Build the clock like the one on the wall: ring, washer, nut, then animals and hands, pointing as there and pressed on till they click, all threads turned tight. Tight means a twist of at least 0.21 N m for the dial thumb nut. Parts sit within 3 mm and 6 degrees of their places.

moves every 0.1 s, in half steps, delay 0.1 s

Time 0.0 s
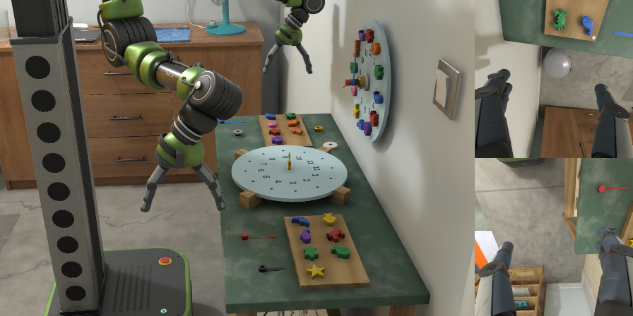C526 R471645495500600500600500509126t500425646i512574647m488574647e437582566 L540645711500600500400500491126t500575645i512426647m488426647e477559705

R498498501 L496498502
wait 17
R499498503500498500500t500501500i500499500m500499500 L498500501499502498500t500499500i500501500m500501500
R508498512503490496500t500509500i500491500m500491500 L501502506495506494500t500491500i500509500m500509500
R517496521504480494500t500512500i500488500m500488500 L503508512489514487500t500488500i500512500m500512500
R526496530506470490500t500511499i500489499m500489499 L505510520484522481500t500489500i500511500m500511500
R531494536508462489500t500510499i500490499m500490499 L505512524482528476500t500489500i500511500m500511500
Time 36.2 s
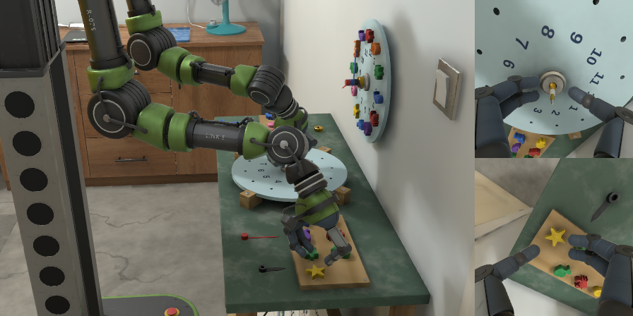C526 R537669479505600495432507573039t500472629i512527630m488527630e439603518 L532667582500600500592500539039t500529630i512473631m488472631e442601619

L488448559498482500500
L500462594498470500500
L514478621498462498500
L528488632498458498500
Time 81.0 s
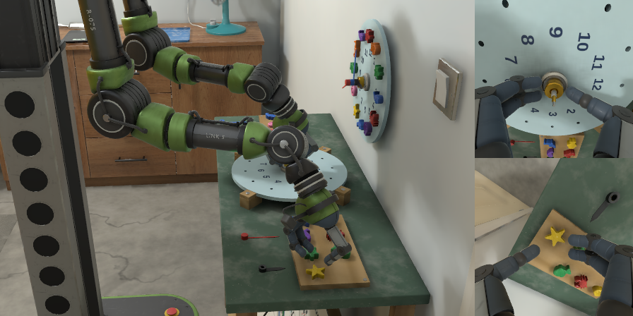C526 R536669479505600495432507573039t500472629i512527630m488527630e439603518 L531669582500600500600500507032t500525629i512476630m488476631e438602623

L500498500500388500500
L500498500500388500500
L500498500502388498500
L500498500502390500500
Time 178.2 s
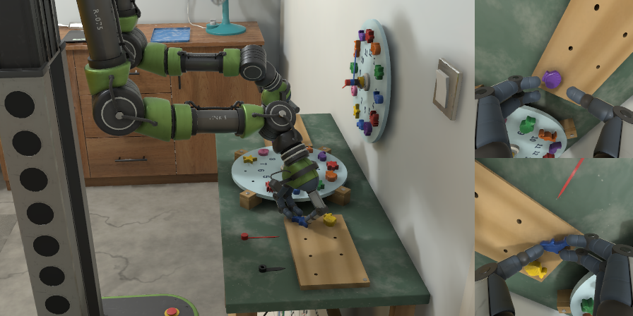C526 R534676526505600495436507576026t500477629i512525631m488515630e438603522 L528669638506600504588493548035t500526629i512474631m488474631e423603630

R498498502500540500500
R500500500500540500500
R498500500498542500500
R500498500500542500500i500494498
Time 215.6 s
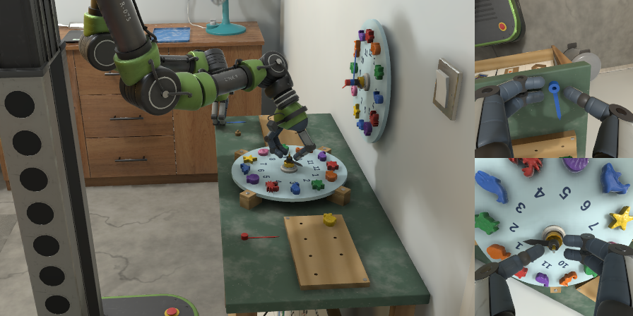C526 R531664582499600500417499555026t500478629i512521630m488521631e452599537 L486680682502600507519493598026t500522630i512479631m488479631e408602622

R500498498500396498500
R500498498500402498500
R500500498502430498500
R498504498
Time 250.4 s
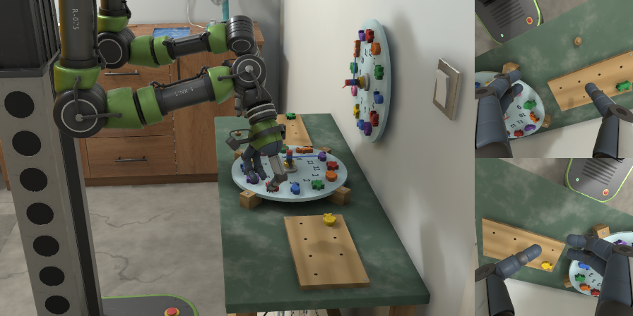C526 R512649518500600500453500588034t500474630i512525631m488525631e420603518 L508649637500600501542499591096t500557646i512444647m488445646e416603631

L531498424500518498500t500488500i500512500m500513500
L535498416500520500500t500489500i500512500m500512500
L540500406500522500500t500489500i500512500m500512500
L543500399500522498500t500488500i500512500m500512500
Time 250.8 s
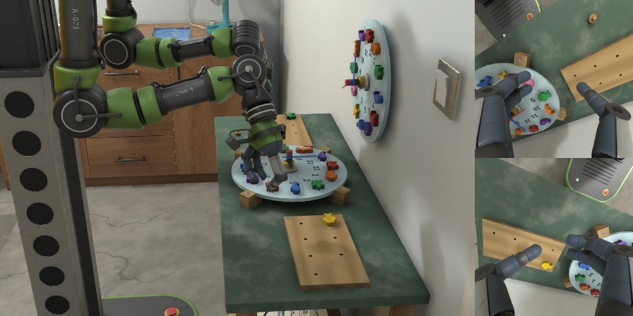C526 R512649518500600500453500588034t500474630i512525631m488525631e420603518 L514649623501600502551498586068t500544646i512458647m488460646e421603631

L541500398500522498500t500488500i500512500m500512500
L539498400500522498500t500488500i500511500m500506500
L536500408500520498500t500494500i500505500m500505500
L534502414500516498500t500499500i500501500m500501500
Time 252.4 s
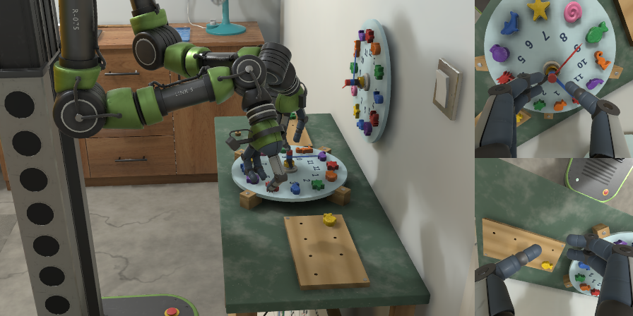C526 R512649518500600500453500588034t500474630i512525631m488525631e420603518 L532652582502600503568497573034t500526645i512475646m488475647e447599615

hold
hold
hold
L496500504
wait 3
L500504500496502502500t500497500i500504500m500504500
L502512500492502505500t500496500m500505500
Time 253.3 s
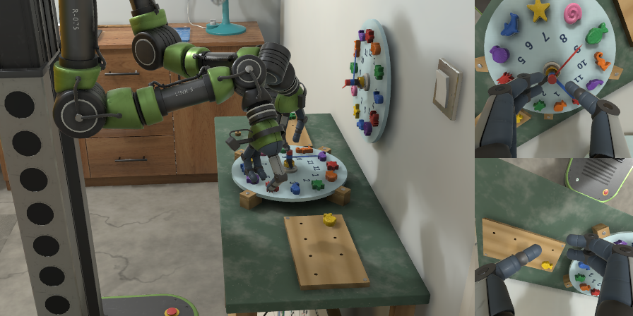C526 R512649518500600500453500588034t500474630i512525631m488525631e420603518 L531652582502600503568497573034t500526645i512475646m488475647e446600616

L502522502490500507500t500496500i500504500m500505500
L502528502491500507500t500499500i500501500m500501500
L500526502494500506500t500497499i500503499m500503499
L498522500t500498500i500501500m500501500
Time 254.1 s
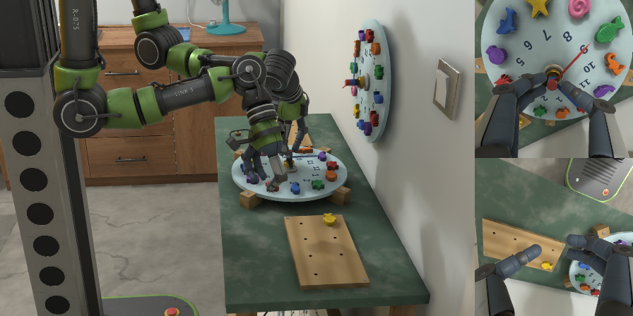C526 R512649518500600500453500588034t500474630i512525631m488525631e420603518 L532658582497600496568505573020t500519644i512482646m488483646e448599616

Li500499501m500498500
Lt500498501i500503501m500505500
Lt500495500i500505500m500506500
Lt500495500i500505500
Lt500495500i500506500m500506500
Lt500495500i500505500m500506500
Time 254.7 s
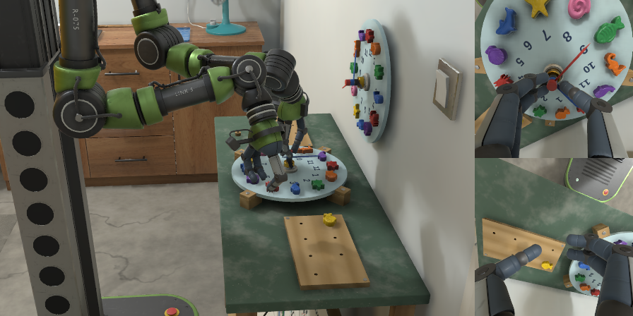C526 R512649518500600500453500588034t500474630i512525631m488525631e420603518 L532658582497600496568505573015t500517646i512484647m488486647e447599616

Lt500495500i500506500m500506500
Lt500495500i500506500m500501499
Lt500494497i500505498m500507497
Lt500483491i500513493m500516492
Lt500477487i500518490m500521490
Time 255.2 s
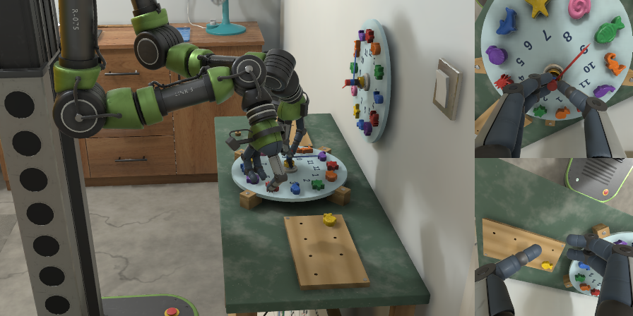C526 R512649518500600500453500588034t500474630i512525631m488525631e420603518 L532658582497600496568505573005t500512646i512490647m488489647e447599616

hold
hold
Li500515493
hold
L498496500
L498494498
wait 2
L498492498t500475485i500518491m500523488
L498488498t500472483i500521490m500526487
L498484498t500471482i500522489m500527486
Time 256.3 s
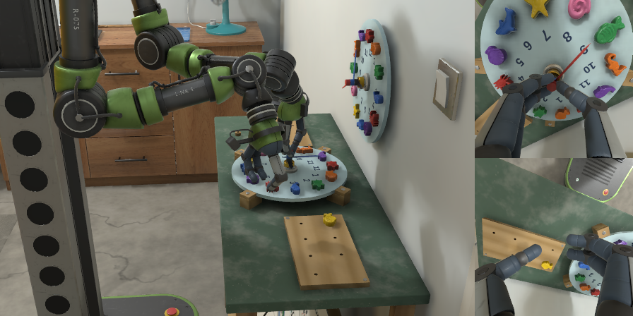C526 R512649518500600500453500588034t500474630i512525631m488525631e420603518 L532658582497600496568505573002t500510644i512492646m488490647e447599616

L498480498i500518490m500527485
L498476498
L498474498t500471481i500520488m500526485
L498482500t500476485i500516491m500527486
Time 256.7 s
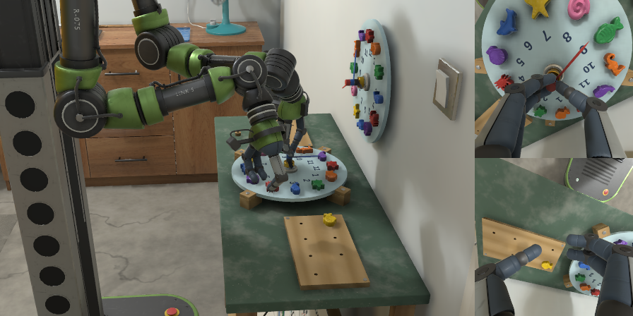C526 R512649518500600500453500588034t500474630i512525631m488525631e419603518 L532657582497600496568505573000t500508643i512496644m488490647e447599616

L498492502t500483491i500509496m500524488
Lt500494498i500504499m500508497
Lt500498501i500500501m500504499
Li500501500m500505498
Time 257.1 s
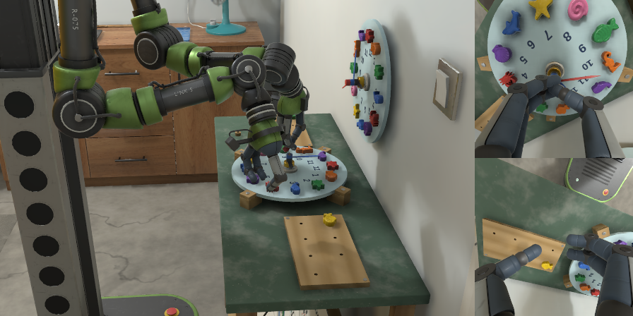C526 R512649518500600500453500588034t500474630i512525631m488525631e420603518 L532654582497600496568505573000t500499639i512501642m488499644e448599616

Lt500497499m500507497
Lt500496499i500503499
hold
Lm500508497
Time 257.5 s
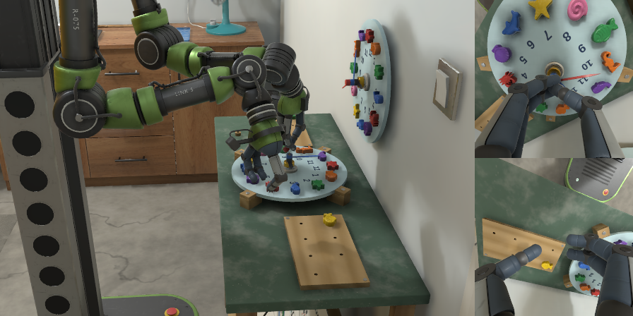C526 R512649518500600500453500588034t500474630i512525631m488525631e420603518 L532654582497600496568505573000t500499640i512501643m488498645e448599616

L500500502m500509496
L498502502t500496498
Li500504498
hold
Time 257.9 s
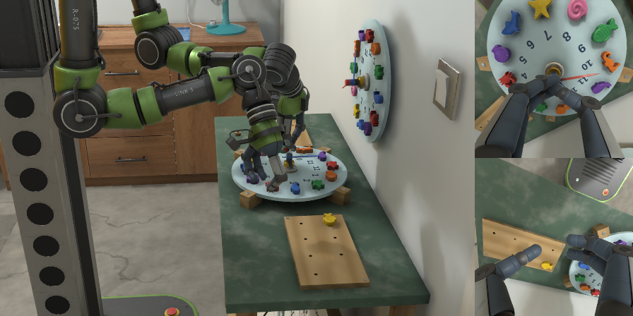C526 R512649518500600500453500588034t500474630i512525631m488525631e420603518 L532654582497600496568505573000t500499640i512501643m488498645e448599616

hold
hold
R498502504500494498500
R499506508500486498500
R501512510498476500500
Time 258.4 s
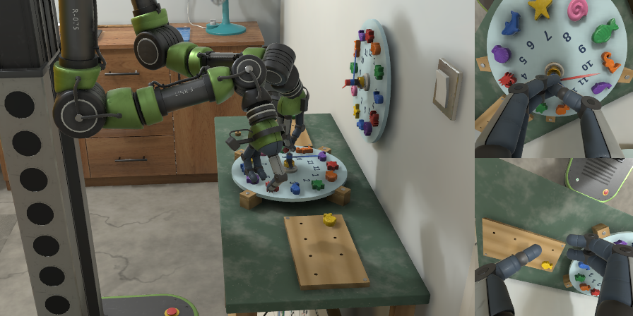C526 R512649518500600500452500588034t500474630i512525631m488525631e419603518 L532655582497600496568505573000t500499640i512501643m488498645e447599616

R501518514498470500500
R503522516500464500500
R503524518500458500500
R503524518500456500500
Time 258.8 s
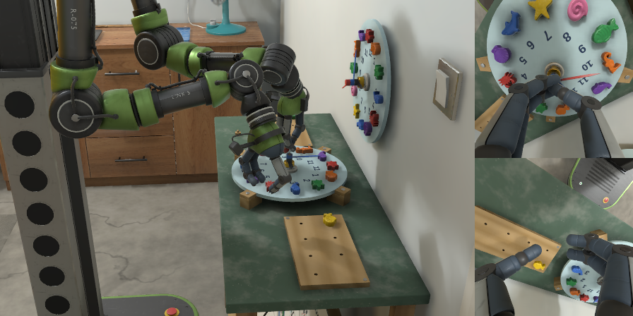C526 R513652520500600500439500579034t500474630i512525631m488525631e417602517 L532655582497600496568505573000t500499640i512501643m488498645e447599616

R503524518500456498500
R503522516500460498500
R503520516502462498500
R501518514500468500500
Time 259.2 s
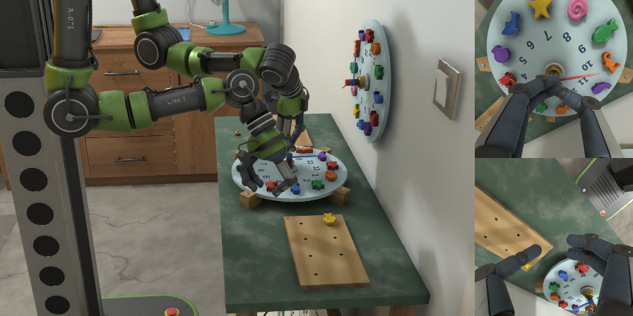C526 R514656523500600500420500560034t500474630i512525631m488525631e415602517 L532655582497600496568505573000t500499640i512501643m488498645e447599616

R501516512500474500500
R499512508500480500500
R500508506500486500500
hold
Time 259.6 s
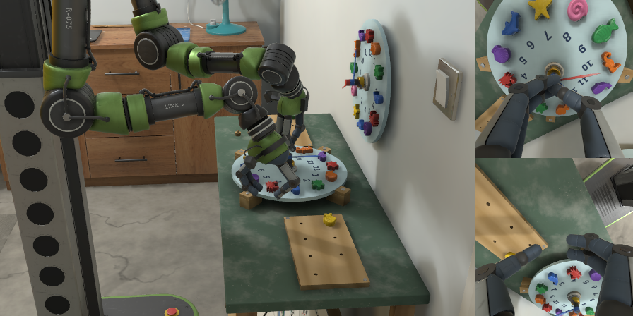C526 R514659525500600500411500546034t500474630i512525631m488525631e414602517 L532655582497600496568505573000t500499640i512501643m488498645e447599616

R500500502500496498500
hold
hold
R498498502
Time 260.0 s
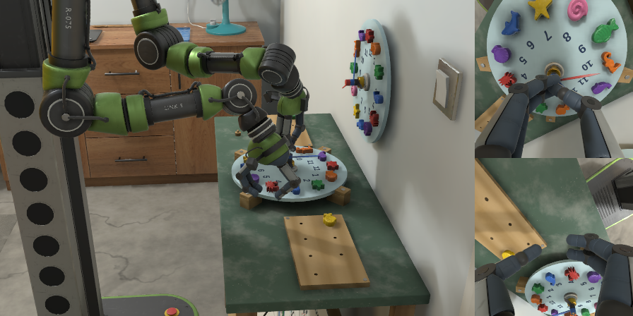C526 R514660525500600500409500542034t500474630i512525631m488525631e413602516 L532655582497600496568505573000t500499640i512501643m488498645e447599616

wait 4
R498498502
hold
hold
L500492506
L499486512500498502500
L500484526498494502500
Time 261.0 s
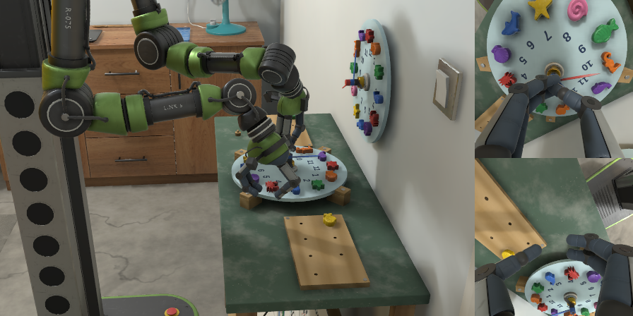C526 R514660526501600500409501542034t500474630i512525631m488525631e413602516 L532655582497600496568505573000t500499640i512501643m488498645e447599616

L502486538498490504500
L502492556496486504500
L504496568494484504500
L505500584494480506500
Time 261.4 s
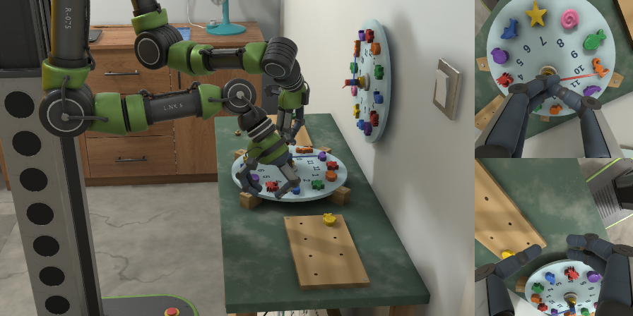C526 R514660526501600500409501542034t500474630i512525631m488525631e413602516 L532652588495600495565507576000t500499640i512501643m488498645e447600618

L506502597492478505500
L507506611491476507500
L506510621491474507500
L508516625492474505500
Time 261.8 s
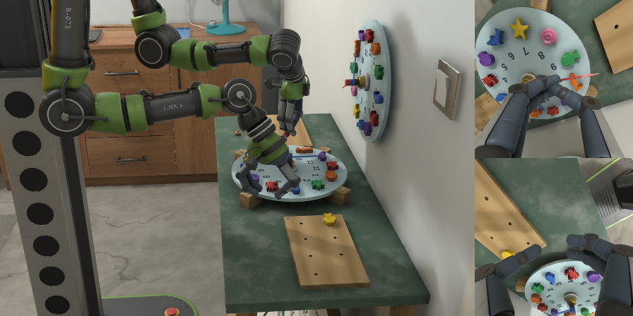C526 R514660526501600500409501542034t500474630i512525631m488525631e413602516 L534653604493599489554513583000t500499640i512501643m488498645e446600623

L508522623492478503500
L506528617494482504500
L505532609496486504500
L506532599496488502500
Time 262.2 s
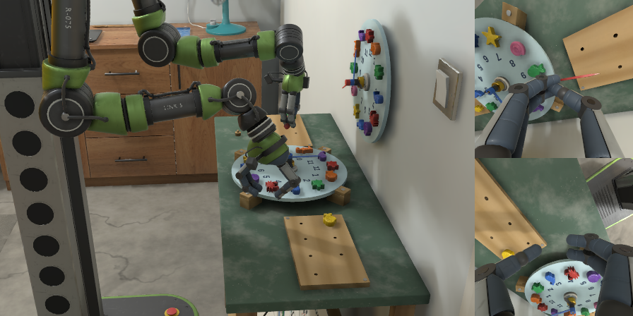C526 R514660526501600500409501542034t500474630i512525631m488525631e413602516 L535657625491598482542520589000t500499640i512501643m488498645e447601628

L506532589496490500500t500493496i500506497m500512494
L505534576498492500500t500496498i500504498m500509496
L504538562498492500500
L501544546
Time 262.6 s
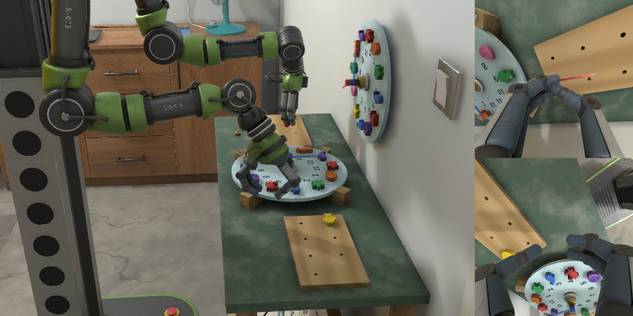C526 R514660526501600500409501542034t500474630i512525631m488525631e413602516 L537663642491597479535523591000t500499640i512501643m488498645e449600632

L500544532500496500500m500509496
L499540520
L499536512
L498528506
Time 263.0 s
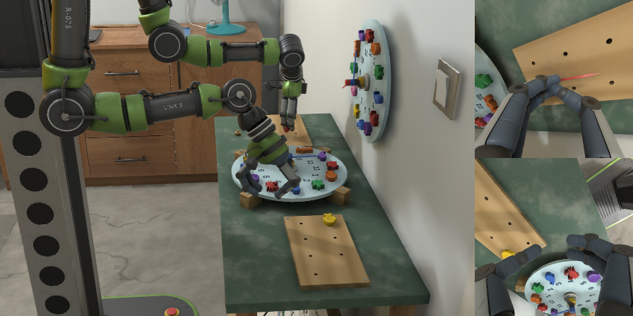C526 R514660526501600500409501542034t500474630i512525631m488525631e413602516 L537670647491597478533524591000t500499640i512501643m488498645e451599633

L498522502
hold
hold
hold
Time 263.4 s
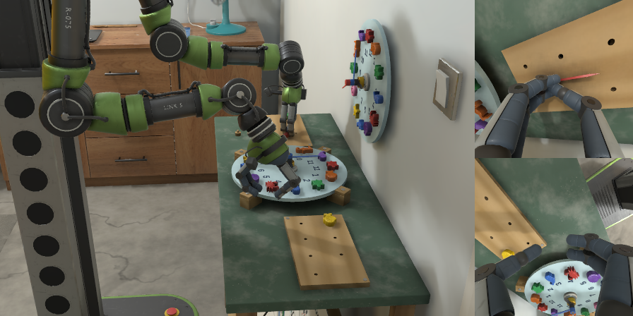C526 R514660526501600500409501542034t500474630i512525631m488525631e413602516 L537675648492597478533523592000t500499640i512501643m488498645e452599634

hold
hold
hold
L498498498
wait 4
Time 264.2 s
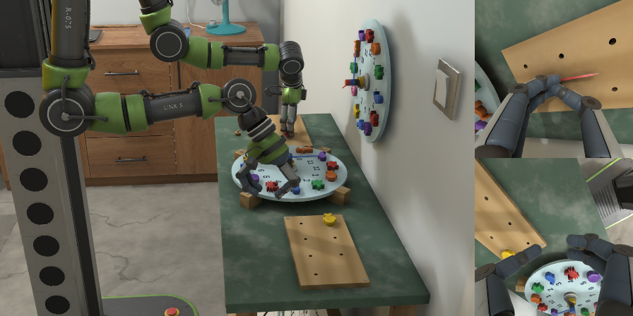C526 R514660526501600500409501542034t500474630i512525631m488525631e413602516 L537674648492597478533523592000t500499640i512501643m488498645e452599634

Lt500503501i500497501m500502498
Lt500516504i500485503m500488501
Lt500525505i500476504m500479501
Lt500525506i500476504m500480502
Lt500517503m500487501
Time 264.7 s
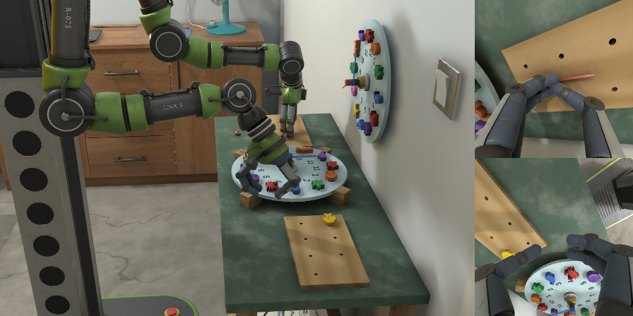C526 R514660526501600500409501542034t500474630i512525631m488525631e413602516 L537674648492597478533523592001t500509642i512492645m488489646e451599634

L498504500t500514502
Lt500514503
Lt500514503
Lt500514503
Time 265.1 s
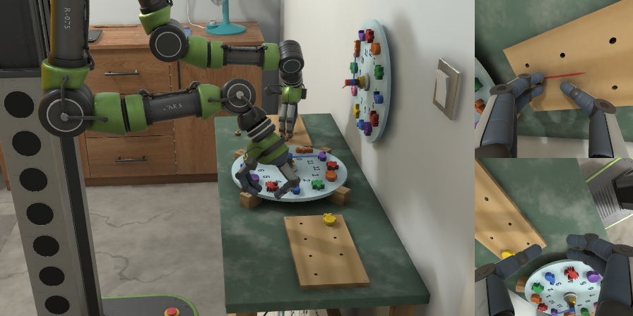C526 R514660526501600500409501542034t500474630i512525631m488525631e413602516 L537674648492597479533523592026t500520643i512476647m488476647e452599633

Lt500515504
Lt500516504
Lt500516504
Lt500516504
Lt500517503
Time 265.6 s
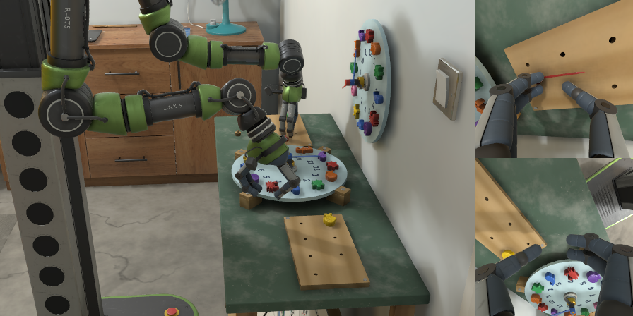C526 R514660525501600500409501542034t500474630i512525631m488525631e413602516 L537673647492597479533522592029t500522645i512476647m488476647e452599633

L496506504t500517503
L496504504t500517503
L496500504t500517503
L496496502
L496490502500502502500
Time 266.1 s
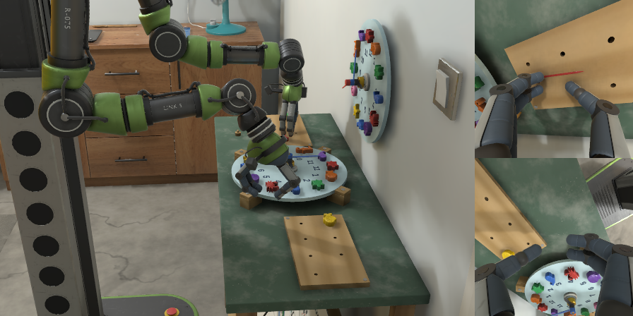C526 R514660526501600500409501542034t500474630i512525631m488525631e413602516 L537672648492597479533522592035t500528646i512476647m488476647e451599633

L496484500502508500500t500508501
L496484498506516498500t500503501
L494484494508524495500t500492499
L495488492512530493500t500488498
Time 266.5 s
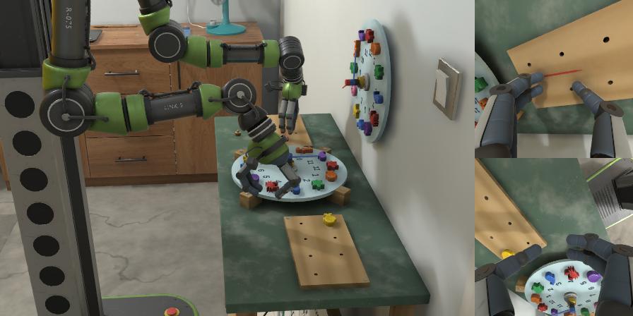C526 R515660526501600500409501542034t500474630i512525631m488525631e413602516 L537671648491598481537521591045t500538648i512476647m488476647e450600633

L495490490515536491500t500489498
L495494490515538491500
L495494492515540489500
L495496492515538489500
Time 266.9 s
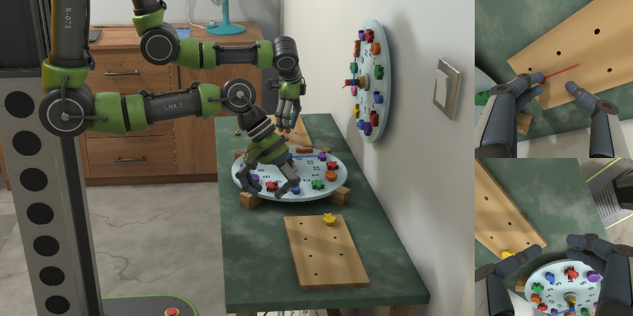C526 R514660526501600500409501542034t500474630i512525631m488525631e413602516 L537669647493599490555512583033t500526646i512476647m488476647e445601632

L495496492513538487500
L495498492511534487500
L495498492509532489500
L494498494509526489500
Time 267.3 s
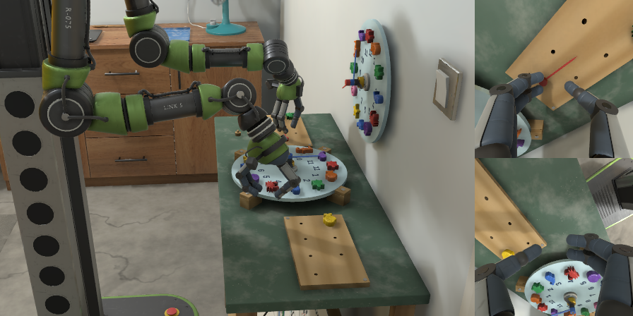C526 R514660526501600500409501542034t500474630i512525631m488525631e413602516 L536668645499600499573502569032t500525646i512476647m488476647e438602631

L494500496507522490500
L496498498505518492500
L496498498502514496500
hold
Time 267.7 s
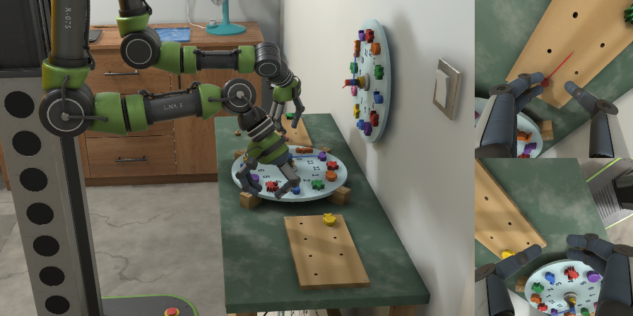C526 R514660526501600500409501542034t500474630i512525631m488525631e413602516 L536668644505600503582494557032t500525646i512476647m488476647e433603630

hold
L498500500500500498500
hold
hold
